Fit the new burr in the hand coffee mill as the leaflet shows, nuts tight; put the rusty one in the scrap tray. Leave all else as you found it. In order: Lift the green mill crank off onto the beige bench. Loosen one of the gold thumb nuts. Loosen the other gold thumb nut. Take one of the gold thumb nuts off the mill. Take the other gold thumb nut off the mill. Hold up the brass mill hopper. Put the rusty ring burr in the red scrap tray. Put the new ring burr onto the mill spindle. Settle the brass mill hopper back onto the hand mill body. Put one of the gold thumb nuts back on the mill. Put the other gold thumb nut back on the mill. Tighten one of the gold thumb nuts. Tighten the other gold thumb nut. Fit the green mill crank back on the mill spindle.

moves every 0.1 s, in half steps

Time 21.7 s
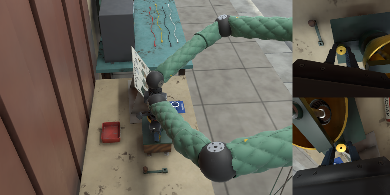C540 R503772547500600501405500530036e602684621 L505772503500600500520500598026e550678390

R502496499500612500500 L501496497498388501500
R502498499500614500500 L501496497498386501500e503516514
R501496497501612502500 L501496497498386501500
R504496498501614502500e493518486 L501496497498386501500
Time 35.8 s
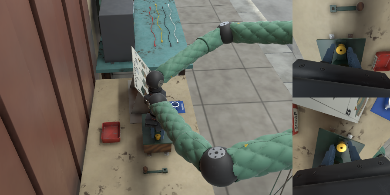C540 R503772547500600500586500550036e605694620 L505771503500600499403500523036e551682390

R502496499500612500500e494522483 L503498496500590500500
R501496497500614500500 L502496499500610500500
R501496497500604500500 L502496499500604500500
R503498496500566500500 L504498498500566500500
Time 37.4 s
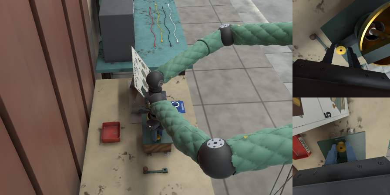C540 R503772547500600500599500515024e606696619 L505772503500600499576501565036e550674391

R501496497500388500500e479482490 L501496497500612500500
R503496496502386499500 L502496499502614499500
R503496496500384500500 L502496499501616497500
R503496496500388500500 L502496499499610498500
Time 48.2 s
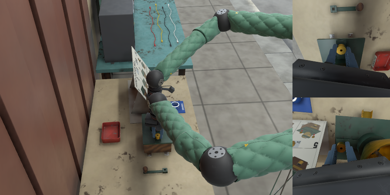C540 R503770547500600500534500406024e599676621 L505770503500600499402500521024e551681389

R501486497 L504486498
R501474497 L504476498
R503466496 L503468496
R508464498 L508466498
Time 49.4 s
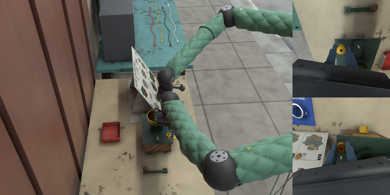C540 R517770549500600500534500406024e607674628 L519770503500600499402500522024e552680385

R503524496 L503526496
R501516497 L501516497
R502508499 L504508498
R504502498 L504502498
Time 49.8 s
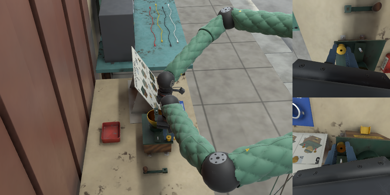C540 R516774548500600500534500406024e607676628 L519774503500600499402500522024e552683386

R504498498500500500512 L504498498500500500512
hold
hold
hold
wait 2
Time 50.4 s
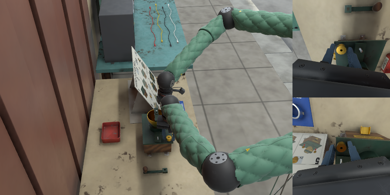C540 R517774548500600500534500406036e607676628 L519774503500600499402500522036e552683386

R504488498 L503488496
R502478499500502500500 L503478496
R503464501501512502500 L502462499502502504500
R504456507502528504500 L502448499501504506500
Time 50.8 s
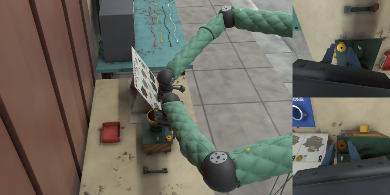C540 R517769549499600500528501404036e607675629 L519769503499600500403499523036e552681385

R504458516502556508500 L502438499499506512500
R505466524499580512500 L503438501499510516500
R507472528497594513500 L502438504497512521500e491460509
R505474531496600513500 L500440504496516522500e491458513
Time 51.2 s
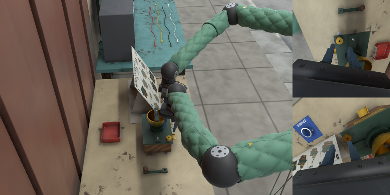C540 R517763554492600502468500405036e613673633 L519756504486599499406486530036e551673383

R505478533494604514500 L497446513494528523500e490456521
R505478531492604515500 L494460523488544522540
R505478531488604517500e522510513 L489468539482564522540
R504476530486604521500e525508514 L485474550474578524540
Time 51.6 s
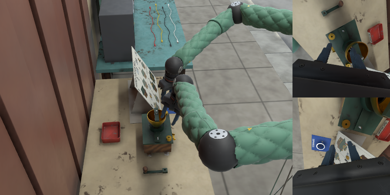C540 R518759562483598505412487454036e621674638 L516749510469595498427477564064e548662388

R505480529486600521500 L485480555468584525540
R504482525481600521500 L486482556463584525535e492452587
R501484524479600522500 L483488551464574522500e495454583
R500484522478598522500 L481494543467564519500
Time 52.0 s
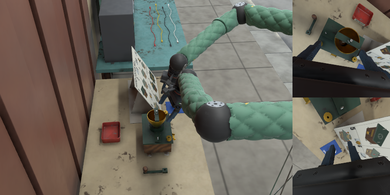C540 R518755568472596508408471528036e628677642 L512746522451587498479491597110e547650404

R498482523474600524500 L476508528475544513500
R500486522472596525500e524520508 L475528513486524507500
R501484520469596527500e523520506 L472538503
R500484522467594528500e522522504 L474540497
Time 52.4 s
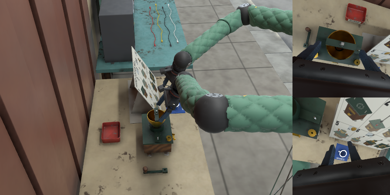C540 R518753573462592511456471585036e635680645 L506753525447585498495500600110e547649412

R501484524464592527500e525524505 L482532496
R501484520466582526500e520522504 L490516498
R501488515474560520500
R503492510482538513500 L501500497
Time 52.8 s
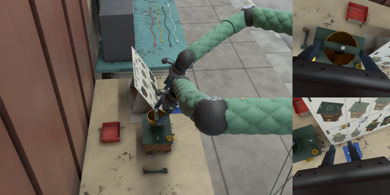C540 R517751578454588514509489599036e641683647 L504757525447585498495500600110e547653413

R501492502492518506500
hold
hold
R504498498500500500500
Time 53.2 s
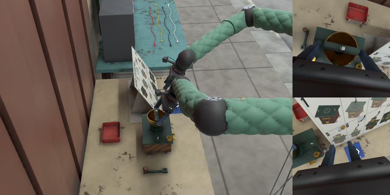C540 R517750578453587514514492599036e642684647 L504757525447585498495500600110e547653413

hold
R504496498 L502498499
L502502499
L499506498
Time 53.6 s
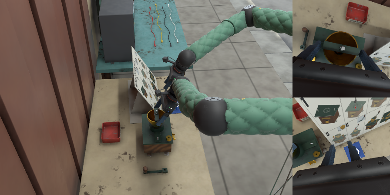C540 R518750578453587514515492599036e642684647 L504758525447585498495500600110e547654413

L496508497500502500500
L496506496
L498504496
L499500498
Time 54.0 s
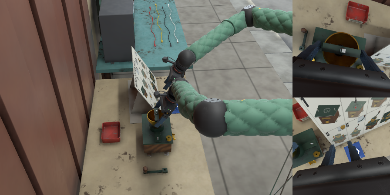C540 R517750578453587514515492599036e642684647 L503759525447585498496500600110e547655413

hold
hold
L504496498501500502474
hold
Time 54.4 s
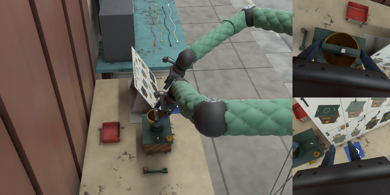C540 R518750578453587514515492599036e642684647 L503759525447585498496500600101e547655413

hold
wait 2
L503492496
L503486496
L501474497
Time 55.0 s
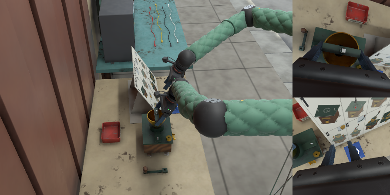C540 R517751578453587514515492599036e642684647 L503759525447585498496500600094e547655413

L502462499
L504454498
L505444497e499476507
L504430498e500468509
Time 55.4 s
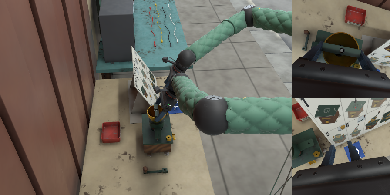C540 R518750578453587514515492599036e642683647 L503751525447585498496500600094e547649411

L502418499e501464502
L503408496e502460499
R502494495500500500536 L503400496e503456496
R503494483 L503400496e504454498
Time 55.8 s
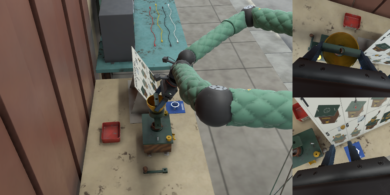C540 R517750578453587514515492599036e642684647 L503733525447585498496500600094e547638408

R503494465 L504408489
R505490435498500501500 L506428468
R506486410496500502500 L510456444
R506484387495498503500 L511482419
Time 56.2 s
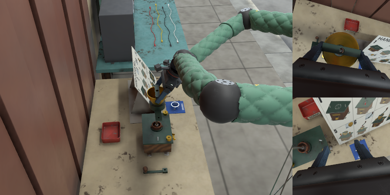C540 R518749565453587512514494599072e636687644 L504719519447585498496500600094e548629400

R505484385496498502500e438528457 L514500403e505500430
R508484382496498502500e434526453 L517508395e509502424
R507482385496498502500e435528450 L518508397e510506423
R506486387495498503500e435532446 L518512394e513510419
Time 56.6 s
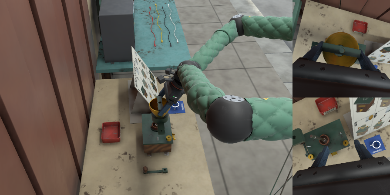C540 R519746541451587509513497599072e624692635 L506721498447585498496499600094e551628381

R502492398495500503500 L517508400e517510422
R492514421496500502500 L516508402e519510423
R477538451 L516508407e521510427
R466562477 L511504429e517508449
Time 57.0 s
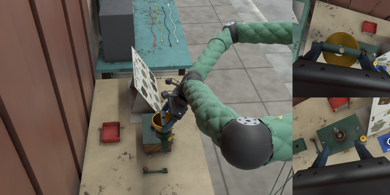C540 R516749524450587507513499599072e614698626 L509724478447584499496499600094e556628363

R458574497 L509502455
R458574506 L506496481
R462564506
R473548505
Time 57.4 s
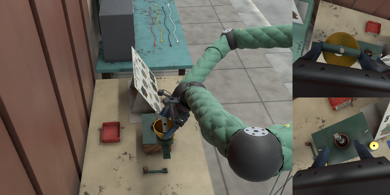C540 R507765524451587507513499599072e612705620 L510724472447585498496500600094e558628357

R483534502 L504494498
R490518498
R495510498 L503494496
hold
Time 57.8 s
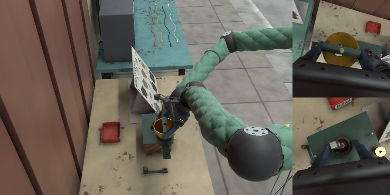C540 R504771525450587507513500599072e611707618 L510724472447585498496500600094e558628357

hold
hold
R502498499
hold
R502498499 L504494498
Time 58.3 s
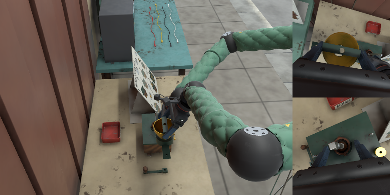C540 R504771525450587507513500599072e611708618 L510724472447585498496500600094e558628357

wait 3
R502498499
R502500499
R499504498498500501500
R499504498
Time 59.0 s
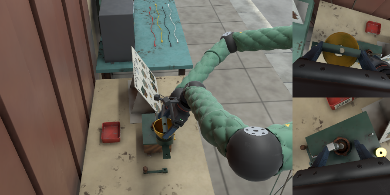C540 R504772525450586506513500599072e612708618 L510724472447585498496500600094e558628357

R499504498
R499502498 L504494498
hold
R502496499500500500470
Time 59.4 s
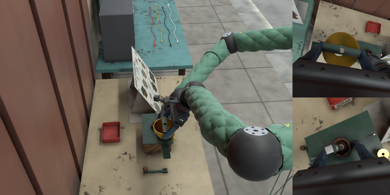C540 R503773525450586506513500599072e612708618 L510725472447585498496500600094e558628357

R502496499
hold
hold
hold
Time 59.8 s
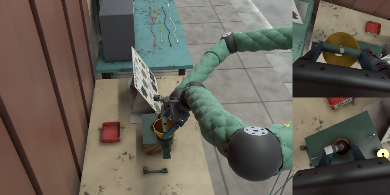C540 R503773525450586506513501599049e612708618 L510724472447585498496500600094e558628357

hold
R504496498500500500492
R504492498
R501486497e487492491
R501472497 L504494498
R504456498
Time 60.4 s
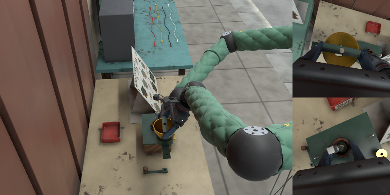C540 R503771525450587506513501599049e611706618 L510724472447585498496500600094e558628357

R504432498
R503412496
R501400497
R501396497e479460502
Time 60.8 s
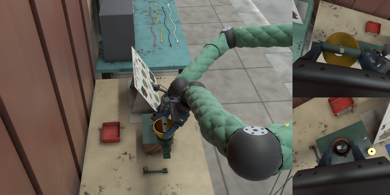C540 R503755525450587506513501599049e610701621 L510725472447585498496500600094e558628357

R500392500e476456501
R497400499e477462498
R481428503
R459462507
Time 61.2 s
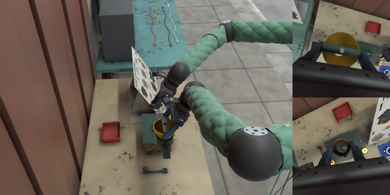C540 R501736526450587506513501599049e607692622 L510724472447585498496500600094e558628357

R431504515
R413538519
R403554522
R402556523
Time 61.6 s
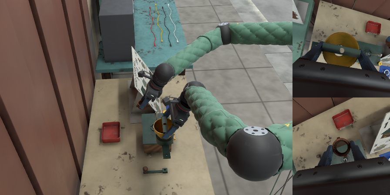C540 R484742530451587506513501599049e601694616 L510725472447585498496500600094e558628357

R405558521e455516442
R412560520
R418566519
R425576515
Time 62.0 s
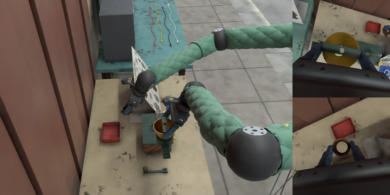C540 R464756535451587506513501599049e594697606 L510725472447585498496500600094e558628357

R429578515
R431580515
R436578515
R439578513
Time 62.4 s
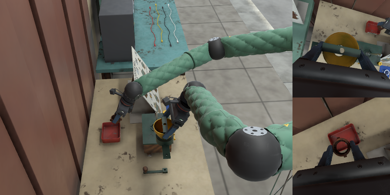C540 R448774538451587506513501599049e588703593 L510725472447585498496500600094e558628357

R456570511
R473564505
R490544503
R500524500
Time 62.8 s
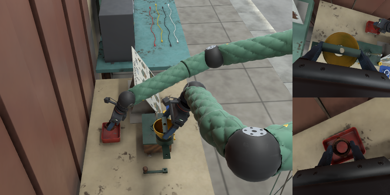C540 R441788540451587506513501599049e584708583 L510725472447585498496500600094e558628357

R504506503
R504500498
hold
hold
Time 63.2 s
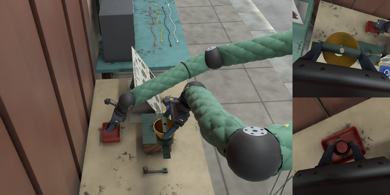C540 R441789540450587506513501599049e584708582 L510724472447585498496500600094e558628357

R504502498
R504510498
R504522500502500499500
R504532500
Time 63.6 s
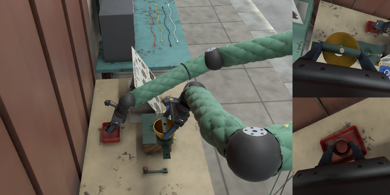C540 R441792540451587506513500599049e584710581 L510725472447585498496500600094e558628357

R504532498
R504526500
R504514498
R504508500
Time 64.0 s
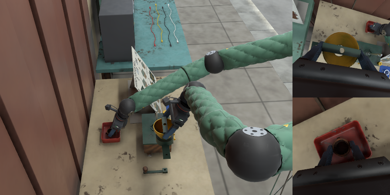C540 R441799540451587506513500599049e584712577 L510725472447585498496500600094e558628357

hold
R504498498500500500513
hold
hold
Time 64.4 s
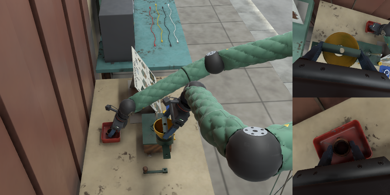C540 R441800540451587506513500599052e584712577 L510724472447585498496500600094e558628357

hold
hold
R503494501
hold
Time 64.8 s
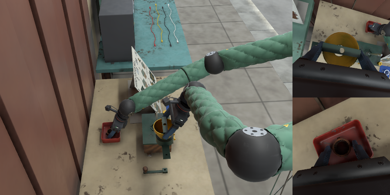C540 R441800540451587506513500599062e584712577 L510725472447585498496500600094e558628357

hold
hold
R504486498
R504474498
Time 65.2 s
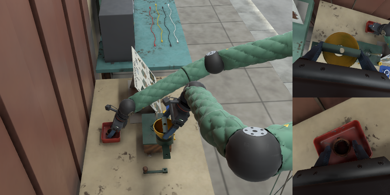C540 R441799540451587506513500599062e584712577 L510725472447585498496500600094e558628357

R504456500
R506440499
R519424497
R535416494
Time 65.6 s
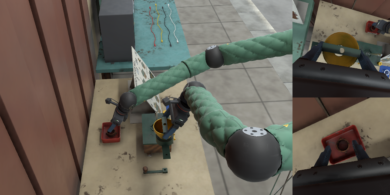C540 R443786540451587507513500599062e585708584 L510725472447585498496499600094e558628357

R554412491
R569404485
R574402483e520472553
R579400483e518468549
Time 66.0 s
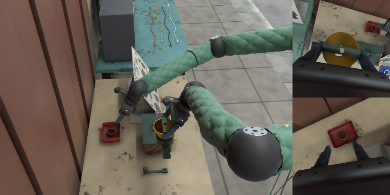C540 R457766537450586507513500599062e591702599 L510725472447585498496500600094e558628357

R579406487
R580414493499504498500
R587430512498508496500
R595448533498514496500
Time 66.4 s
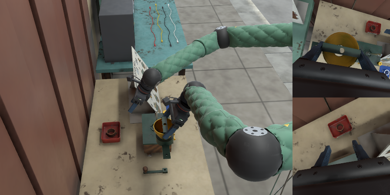C540 R475750538451587508517500599062e599696612 L510725472447585498496500600094e558628357

R600472552498518496500
R603490562497522495514
R601512568499524494500e560500553
R598526569500524496500e560502548
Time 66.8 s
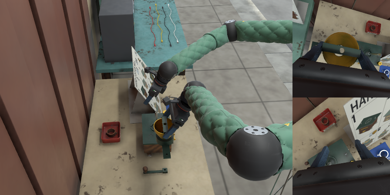C540 R496749551455588514532501595076e613695627 L510724472447585498496500600094e558628357

R595536569500524496500e563506545
R599542571500524496500e569506544
R596540570498524496500
R597540572499524498500
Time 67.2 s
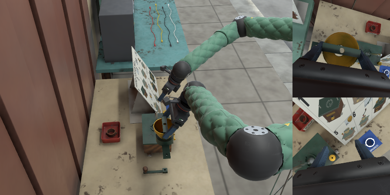C540 R516758567460589521548501588076e630694638 L510725472447585498496500600094e558628357

R593544569502526499500
R587552566502530499500
R567566558502540499500
R549584554504548500500e509534491
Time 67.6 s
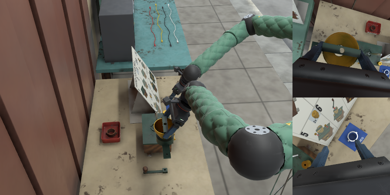C540 R532771581467589531569500572076e644695644 L510724472447585498496500600094e558628357

R532590546505550502500e495544480
R521590541504546504500e489548474
R508572534504532504500e488540477
R500556527504516503500
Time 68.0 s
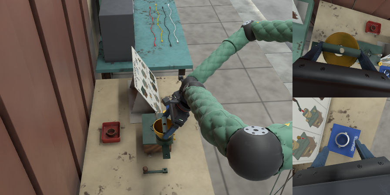C540 R535790590476587542587500549076e645703641 L510725472447585498496500600094e558628357

R497532517503506501500
R499518507
R499506503
R500500500
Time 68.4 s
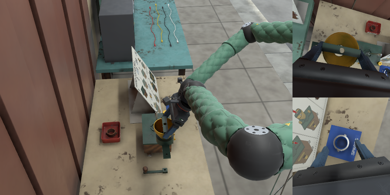C540 R535794592476587543588500548076e644705640 L510724472447585498496500600094e558628357

hold
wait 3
R501494497
hold
R501494497
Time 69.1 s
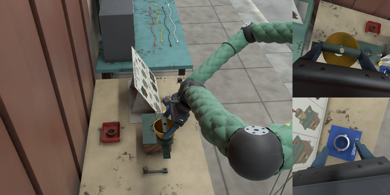C540 R535794591476587543588500548076e644705640 L510725472447585498496500600094e558628357

hold
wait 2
R502498499
R501502502
R500510504
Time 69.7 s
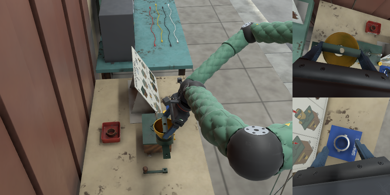C540 R534794592476587543588500548076e644706640 L510725472447585498496500600094e558628357

R499514507
R497516508
R497514508
R499510507
